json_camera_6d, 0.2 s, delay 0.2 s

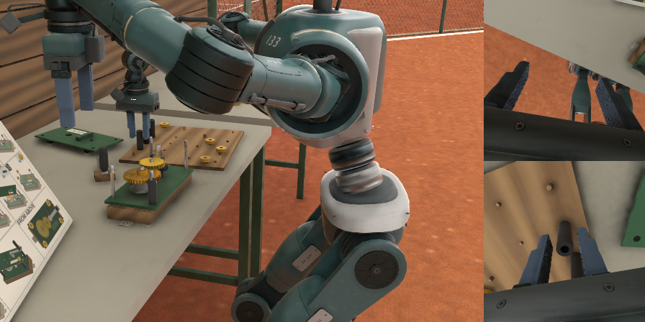R -288 -76 1609, -1 93 36, -97 -10 23, 31. L -252 -78 878, -2 94 35, 6 -35 93, 80. Base. Camera 559, 2 -94 -35
{"right": {"position": [-0.288, -0.076, 1.609], "rotation": [-0.250, 0.346, -0.904, -0.968, -0.096, 0.231], "gripper": 0.031}, "left": {"position": [-0.252, -0.078, 0.878], "rotation": [-0.998, -0.036, 0.050, 0.059, -0.352, 0.934], "gripper": 0.080}, "base": [0.000, 0.000, 0.000]}

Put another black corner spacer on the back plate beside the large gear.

{"right": {"position": [-0.288, -0.072, 1.611], "rotation": [-0.251, 0.346, -0.904, -0.968, -0.097, 0.231], "gripper": 0.000}, "left": {"position": [-0.252, -0.078, 0.878], "rotation": [-0.998, -0.036, 0.050, 0.059, -0.352, 0.934], "gripper": 0.080}, "base": [0.000, 0.000, 0.000]}
